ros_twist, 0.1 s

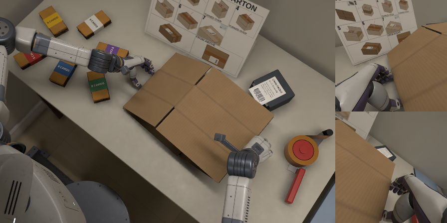R 664 -270 113, 1 0 -100, 100 5 1, 55, tips 15 11 124, 22 81 125, 4 82 125, -12 83 122, -27 85 110. L 590 198 26, 7 -48 -88, -98 -20 3, 56, tips 16 -11 125, 21 -81 125, 4 -82 125, -12 -83 121, -28 -85 110. Base. Camera 273 -303 1317, 22 25 -94, 76 -65 0

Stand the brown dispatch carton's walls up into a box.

right_twist: {linear: {x: -0.001, y: 0.036, z: 0.152}, angular: {x: 0.00, y: 0.00, z: 0.00}}
right_gripper: {position: 0.055}
right_thumb: {thumb_x: 0.000, thumb_y: 0.000, thumb_z: 0.000}
right_index: {index_x: 0.000, index_y: 0.000, index_z: 0.000}
right_middle: {middle_x: 0.000, middle_y: 0.000, middle_z: 0.000}
right_ring: {ring_x: 0.000, ring_y: 0.000, ring_z: 0.000}
right_little: {little_x: 0.000, little_y: 0.000, little_z: 0.000}
left_twist: {linear: {x: 0.012, y: -0.094, z: 0.016}, angular: {x: -0.38, y: -0.06, z: -0.02}}
left_gripper: {position: 0.054}
left_thumb: {thumb_x: 0.000, thumb_y: 0.000, thumb_z: 0.000}
left_index: {index_x: 0.000, index_y: 0.000, index_z: 0.000}
left_middle: {middle_x: 0.000, middle_y: 0.000, middle_z: 0.000}
left_ring: {ring_x: 0.000, ring_y: 0.000, ring_z: 0.000}
left_little: {little_x: 0.000, little_y: 0.000, little_z: 0.000}
cmd_vel: {linear: {x: 0.000, y: 0.000}, angular: {z: 0.00}}
